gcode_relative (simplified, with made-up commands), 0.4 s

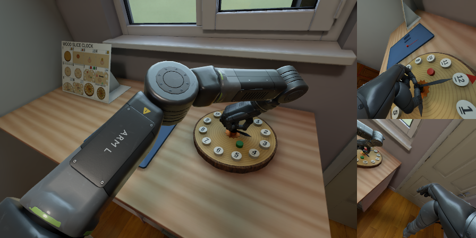R 299 -380 361, 1 0 -100, 100 0 1, 96, tips 15 -12 123, 21 106 124, 4 106 125, -13 107 122, -28 104 102. L 609 99 53, 0 0 -100, 12 -99 0, 4, tips 17 -34 106, 18 -60 109, 6 -45 63, -10 -42 56, -22 -42 51. Base. Head 29 30. Camera 171 40 468, 64 42 -64, 47 -88 -10

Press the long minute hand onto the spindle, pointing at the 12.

T1 G91 G1 X-0.7 Y0.1 Z0.2
T2 G91 G1 X-0.1 Y-0.6 Z-4.0 A0.0 B0.0 C0.0 S0.0
